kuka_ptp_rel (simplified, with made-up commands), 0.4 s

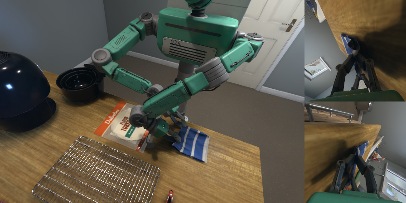R joints 71 21 81 108 -138 -25 113, 424 120 30, 18 84 -52, 0 53 85, 5. L joints 92 -18 40 49 -72 -111 -117, 519 121 30, -19 83 -52, 1 -53 -85, 4. Torso joints 386. Base. Camera 931 148 634, -67 -27 -69, -43 90 6

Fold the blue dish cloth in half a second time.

R: PTP_REL {A1 -0.07, A2 -0.08, A3 0.03, A4 -0.07, A5 -0.06, A6 -0.01, A7 0.01}
R: GRIP(0.0)
L: PTP_REL {A1 -0.10, A2 -0.07, A3 -0.09, A4 -0.22, A5 -0.02, A6 0.00, A7 -0.12}
L: GRIP(0.0)
